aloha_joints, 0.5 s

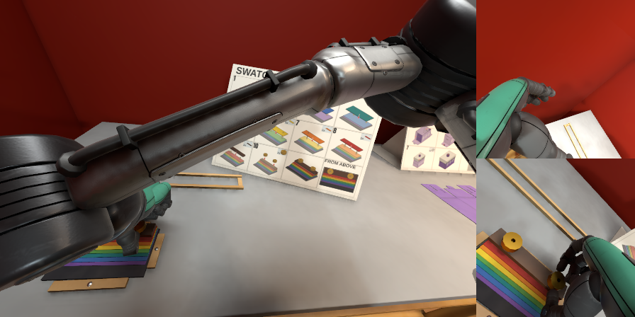R joints 146 15 -105 121 81 -82 113, 452 47 23, 0 -1 -100, 99 -11 0, 16, tips 17 25 106, 17 69 108, 6 44 74, -10 40 64, -22 39 58. L joints 123 126 -8 129 124 -95 111, 238 329 386, 80 -49 -36, -48 -87 10, 96, tips 15 12 123, 21 -106 124, 4 -106 125, -13 -107 122, -28 -104 102. Torso joints 76. Base. Head -20 14. Camera 258 -32 307, 75 -33 -57, -32 -94 13
[2.151, 2.202, -0.137, 2.249, 2.170, -1.652, 1.931, 1.00, 0.015, 0.012, 0.123, 0.021, -0.106, 0.124, 0.004, -0.106, 0.125, -0.013, -0.107, 0.122, -0.028, -0.104, 0.102, 2.548, 0.258, -1.835, 2.119, 1.407, -1.431, 1.965, 0.17, 0.017, 0.025, 0.106, 0.017, 0.069, 0.108, 0.006, 0.044, 0.074, -0.010, 0.040, 0.064, -0.022, 0.039, 0.058, 0.076, 0.000, 0.000, 0.000, -0.350, 0.250]

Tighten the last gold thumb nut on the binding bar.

[2.150, 2.202, -0.138, 2.249, 2.169, -1.652, 1.930, 1.00, 0.015, 0.012, 0.123, 0.021, -0.106, 0.124, 0.004, -0.106, 0.125, -0.013, -0.107, 0.122, -0.028, -0.104, 0.102, 2.421, 0.594, -1.829, 2.179, 1.428, -0.884, 0.835, 0.16, 0.017, 0.025, 0.107, 0.017, 0.069, 0.108, 0.006, 0.043, 0.074, -0.010, 0.041, 0.066, -0.021, 0.039, 0.059, 0.076, 0.000, 0.000, 0.000, -0.348, 0.250]
